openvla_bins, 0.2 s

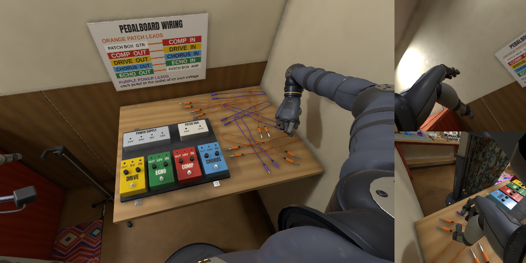R 381 3 684, 34 79 51, -63 60 -49, 13, tips 17 27 106, 18 67 108, 6 43 74, -10 40 66, -21 39 60. L -448 9 395, -34 -30 89, 20 90 38, 96, tips 15 12 123, 21 -106 124, 4 -106 125, -13 -107 122, -28 -104 102. Base. Head -23 51. Camera 660, 0 -63 -77

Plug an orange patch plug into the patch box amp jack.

129 141 142 128 121 121 36 128 128 128 128 128 128 128 128 128 128 128 128 128 128 128 128 128 128 128 128 128 255 128 128 128 128 128 128 128 128 128 128 128 128 128 128 128 128 128 128 128 128
